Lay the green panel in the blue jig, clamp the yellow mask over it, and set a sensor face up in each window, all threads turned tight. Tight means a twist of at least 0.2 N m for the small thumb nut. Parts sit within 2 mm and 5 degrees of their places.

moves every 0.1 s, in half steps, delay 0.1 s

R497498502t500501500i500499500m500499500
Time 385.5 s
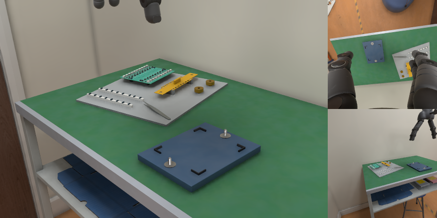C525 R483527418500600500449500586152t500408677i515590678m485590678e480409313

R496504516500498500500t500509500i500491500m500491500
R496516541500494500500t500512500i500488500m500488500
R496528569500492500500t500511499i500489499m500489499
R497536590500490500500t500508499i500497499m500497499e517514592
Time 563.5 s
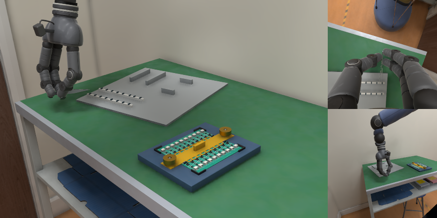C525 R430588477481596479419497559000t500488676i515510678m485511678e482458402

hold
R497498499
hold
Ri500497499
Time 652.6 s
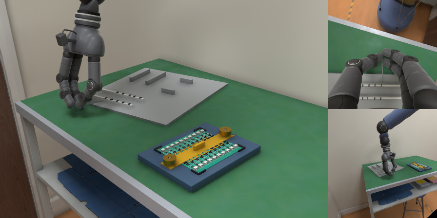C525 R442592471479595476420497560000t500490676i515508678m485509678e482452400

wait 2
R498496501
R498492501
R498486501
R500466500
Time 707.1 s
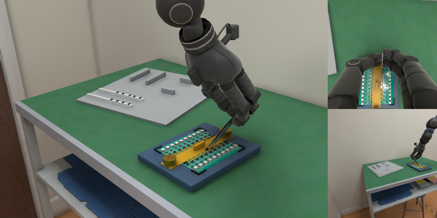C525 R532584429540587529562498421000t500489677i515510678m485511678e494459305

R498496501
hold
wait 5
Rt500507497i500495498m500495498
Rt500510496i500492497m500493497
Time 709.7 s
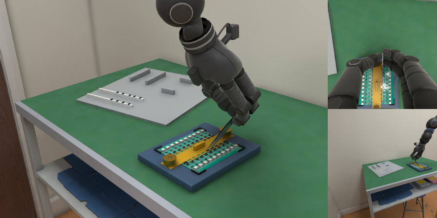C525 R532584429540587529562498421000t500490677i515510678m485511678e494459305

hold
hold
R497494502t500504498
R497490502
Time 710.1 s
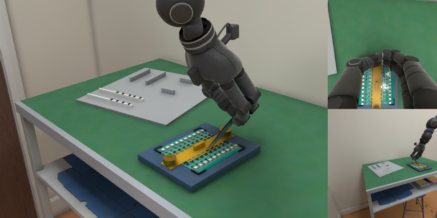C525 R532584429540587529562498421000t500490677i515510678m485511678e494459305

R498486501i500496499
R497482499m500496499
R497476499
R495474503500504500500
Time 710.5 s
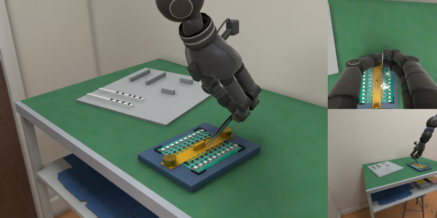C525 R532582429541587529562498421000t500489677i515510678m485511678e494458305

R476482514498520501500
R456490528498540501500
R442496539497552502500e517486624
R438498541497556502500e513486645
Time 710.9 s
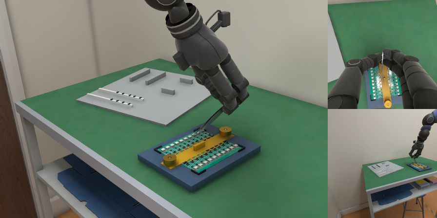C525 R526579432544587522546499411000t500489677i515510678m485511678e495455313

R437496539497558502500
R436496537498560504500e499492649
R437496539498560504500e487470656
R437496539498558504500e474452661
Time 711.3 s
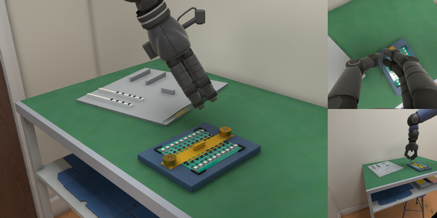C525 R514579439546589502507499400000t500489677i515510678m485511678e497452341

R438494541498558504500e463444654
R437494539498560504500e457448644
R439496538500560504500e451454630
R441496537500558504500e456472611
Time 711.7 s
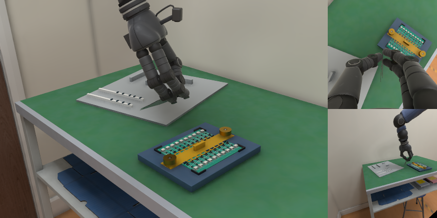C525 R500579448539590482461498408000t500489677i515510678m485511678e488438378

R441496537500558504500e457480597
R442496539502558503500e456480591
R442496539502556503500e459486577
R442496539502556503500e473504557
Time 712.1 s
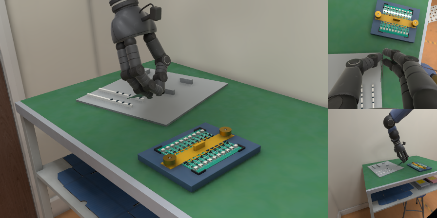C525 R488579455527591469428498431000t500489677i515510678m485511678e479433396

R441498534504558502500e475506549
R442498536504558502500e481508539
R442496536504556502500e494522525
R440498535504556502500e494520522
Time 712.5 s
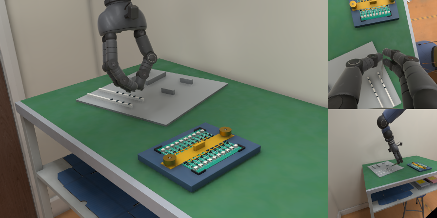C525 R477579462513593464408498461000t500489677i515510678m485511678e475434403

R444498535505556501500e492510518
R442498536504558500500e501518509
R441498534504558500500e512534497
R440500533504556500500e519540489
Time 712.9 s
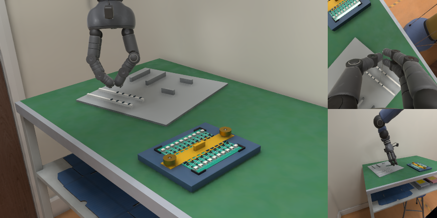C525 R463579470496594466400498507000t500489677i515510678m485511678e475438407

R443500533505556501500e518534487
R443504533506556499500e511520491
R447518529506556499500e515530489
R452530526504554500500
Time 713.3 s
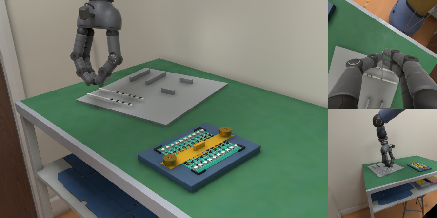C525 R453580476486595472409498541000t500489677i515510678m485511678e477442405

R472540516503536501500
R488544507502516499500
R495526503
R496506500
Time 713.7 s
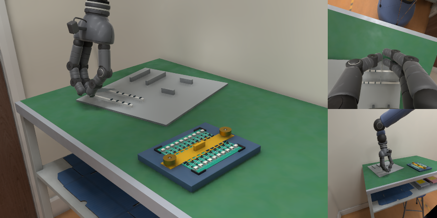C525 R448588479480595477420498560000t500489677i515510678m485511678e480452403

hold
R497498499
hold
hold
hold
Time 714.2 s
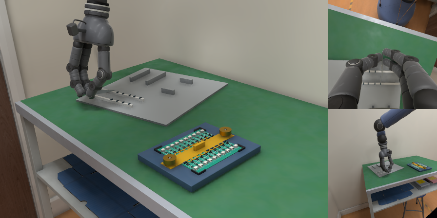C525 R448589479480595478420497560000t500489677i515510678m485511678e481452403

hold
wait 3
R501502502
R504506502
R504504502
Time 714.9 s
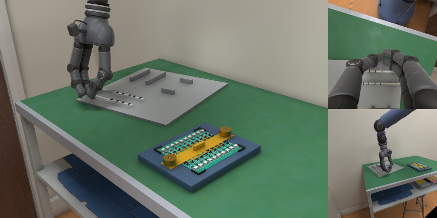C525 R448589479480595478420497560000t500489677i515510678m485511678e481453403

hold
R498500501
R498502501
R499504503
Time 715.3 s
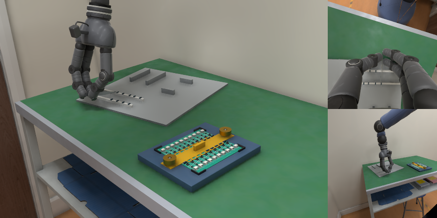C525 R449590479480595477420497560000t500489677i515510678m485511678e481453403

R499504503
hold
hold
hold
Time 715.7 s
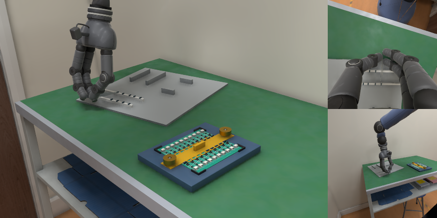C525 R449591480480595477420497560000t500489677i515510678m485511678e480454404

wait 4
Rt500507497i500493497m500493497
Rt500513494i500489495m500489495
Rt500516493i500487494m500487494
hold
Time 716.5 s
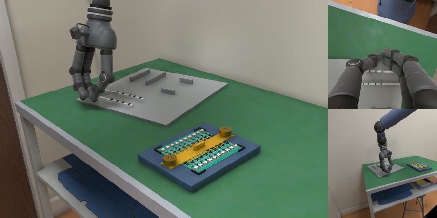C525 R449591480480595478420497560000t500490677i515509678m485510678e480454404

Rt500515493
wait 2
R498496501
R498492501
R498486501
R497466499
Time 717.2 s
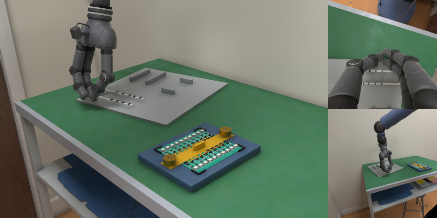C525 R449591480480595478420497560000t500490676i515509678m485510677e480454404

R498446497e498466489
R511432480498502501500e504456475
R525432455495504503500e511456459
R542454434492508507500e523474440
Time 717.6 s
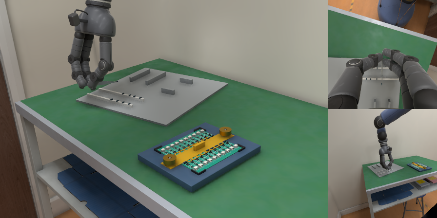C525 R451579477480595477420498560000t500490676i515509678m485510677e482444397

R551482417492508507500e527492435
R557498411492508507500e528500433
R557498411492508507500e524498437
R555498412490508506500
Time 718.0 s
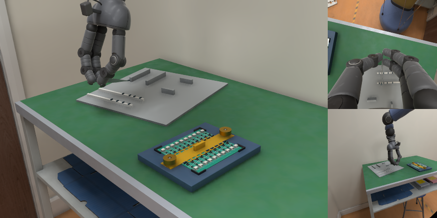C525 R460576462475593475424497564000t500490676i515509678m485510677e486443386

R554496410490508506500
R555498412491508505500
R557498411492508507500
R557498411492508507500e513500446
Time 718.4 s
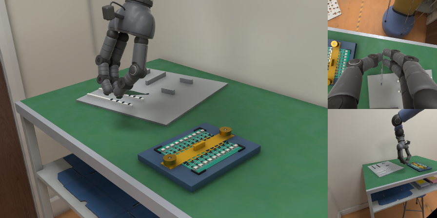C525 R473576443469591471428497569000t500490676i515509678m485510677e491442371

R556498409492508507500e510498450
R555496412491508505500e508496454
R555498412491508505500e502488468
R552502419492508507500e498480480
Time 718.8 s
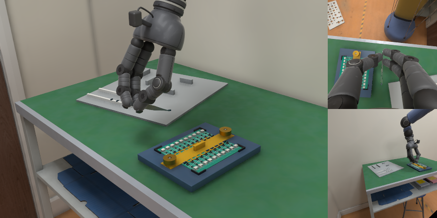C525 R485576424462587469432497574000t500490676i515509678m485510677e493442359

R547508426494506506500e499490487
R532520449495504503500e503510494
R516528472
R504520491
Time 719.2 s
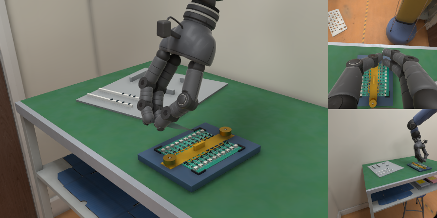C525 R495578409457584468436497577000t500490676i515509678m485510677e493439354

hold
hold
hold
hold
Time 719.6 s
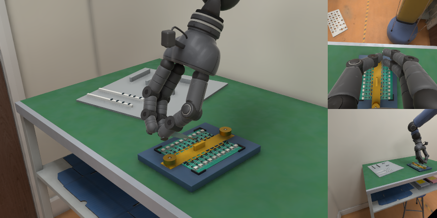C525 R495581408457584467436498577000t500490676i515509678m485510677e494441354

hold
R498498501500502500500
hold
hold
hold
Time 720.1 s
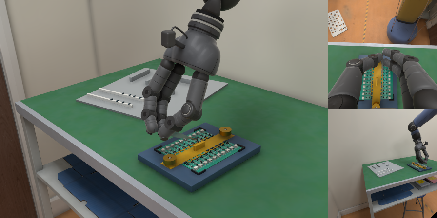C525 R496581408457584467437498577000t500490676i515509678m485510677e494441354

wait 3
R496504500
R494512501
R494512501
R497506502
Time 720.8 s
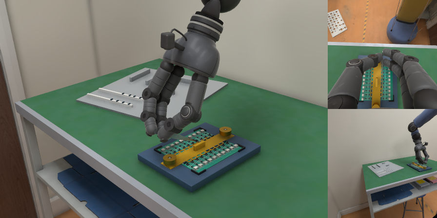C525 R495583408457584467437498577000t500490676i515509678m485510677e494443354

hold
hold
R498496501
hold
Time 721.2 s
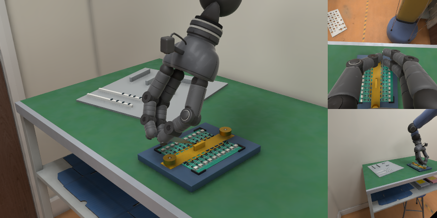C525 R495584408457584467437498577000t500490676i515509678m485510677e494443354

R501498502
hold
R498496501
hold
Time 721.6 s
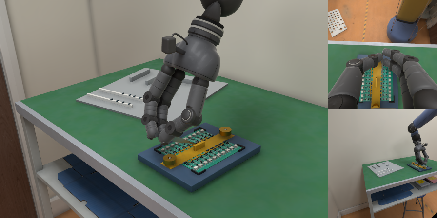C525 R496584408457584467437498577000t500490676i515509678m485510677e494443354

hold
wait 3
R496494500
R495492499
hold
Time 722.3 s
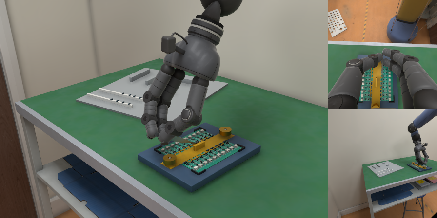C525 R495583408457584467437498577000t500490676i515509678m485510677e494443354

R496496498
hold
R497500499
R497502502
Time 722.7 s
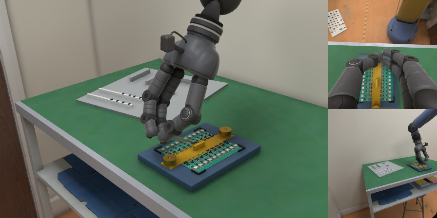C525 R495583408457584467437498577000t500490676i515509678m485510677e494443353

hold
hold
R498498501
R500498500
hold
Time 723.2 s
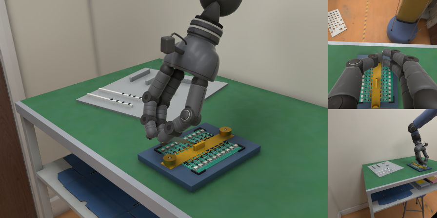C525 R495584408457584467437498577000t500490676i515509678m485510677e494443354

R498496501
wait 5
Rt500511495i500489496m500490496
Rt500509496i500491496m500492496
Rt500508497i500492497m500493497
Rt500507497i500493497m500494497
Rt500506498m500494498
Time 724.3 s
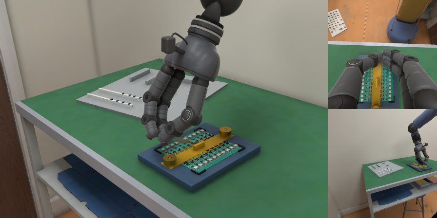C525 R495584408457584467437498577000t500490677i515509678m485510677e494443354

Ri500494498m500495498
Rt500506498
Rt500505498i500495498
Rm500495498
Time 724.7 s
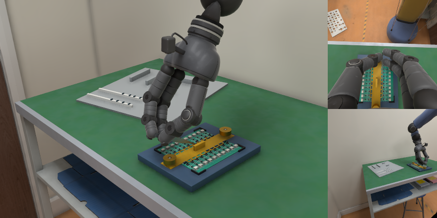C525 R495584408457584467437498577000t500490677i515510678m485511678e494443354

hold
hold
R498494501m500496499
R496492500501500497500t500504498i500496498
R490494494507500492500
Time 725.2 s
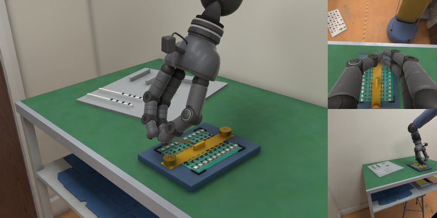C525 R496583408457584467437498577000t500489677i515510678m485511678e494443353

R484496488511500487500
R486504487513500486500
R489510493512500488500m500496498
hold
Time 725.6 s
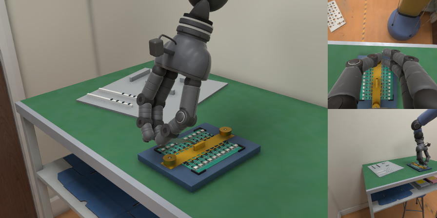C525 R494584406465590473436498577000t500489677i515510678m485511678e495441344

hold
hold
hold
hold
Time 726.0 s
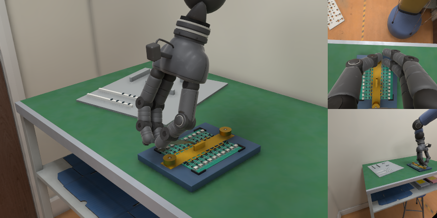C525 R493585406466591475436497577000t500489677i515510678m485511678e495442340

hold
hold
R497498502
hold
hold
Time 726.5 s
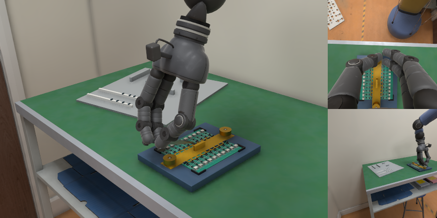C525 R493585406466591475436497577000t500489677i515510678m485511678e495442340

hold
R498498501
R499500503
hold
R499500503
R499500503
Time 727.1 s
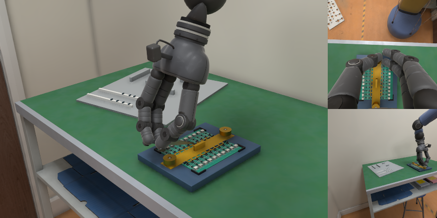C525 R494585406466591475436497577000t500489677i515510678m485511678e495442341

R499502503
R498502501
R498502501
hold
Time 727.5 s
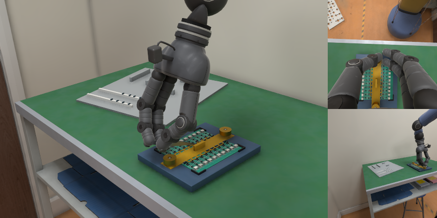C525 R494586407466591475436497577000t500489677i515510678m485511678e495443341

hold
hold
hold
hold
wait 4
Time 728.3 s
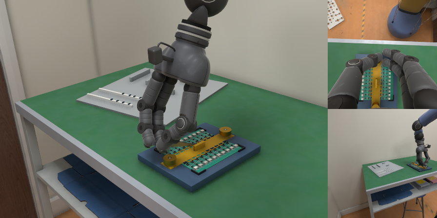C525 R494586407466591475436497577000t500489677i515510678m485511678e495443342

R497496499
hold
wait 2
R500496500
Re500498507
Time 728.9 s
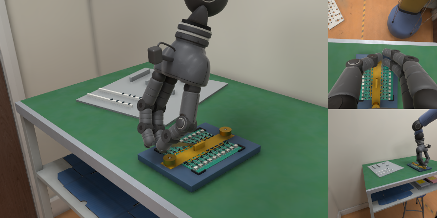C525 R494586407466591475436497577000t500489677i515510678m485511678e495443341

R497498499
hold
R497498499
hold
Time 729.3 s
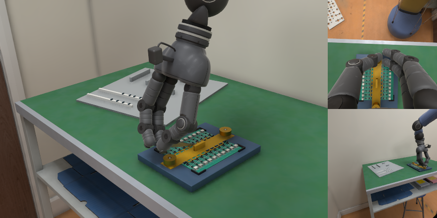C525 R494586406466591475436497577000t500489677i515510678m485511678e495442342

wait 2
Rt500507497i500495498m500495498
Rt500510496i500492497m500492497
hold
Rt500510496
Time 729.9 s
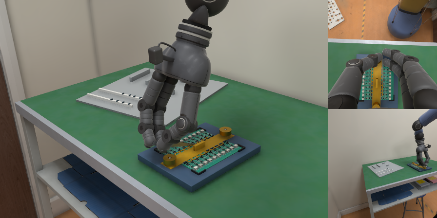C525 R494586406466591475436497577000t500490677i515510678m485510678e495442342

hold
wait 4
Rt500508496i500493497m500493497
Rt500507497i500494497m500494497
Rt500506498i500494498m500495498
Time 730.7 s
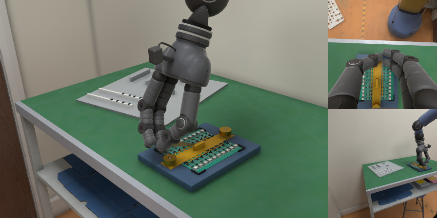C525 R494586406466591475436497577000t500490677i515510678m485510678e495442342

Ri500495498
Rt500506498
Rt500505498i500495498m500496498
hold
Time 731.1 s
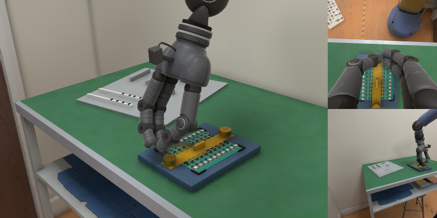C525 R494586406466591475436497577000t500490677i515510678m485511678e495442342

Ri500496498
hold
hold
R498494501
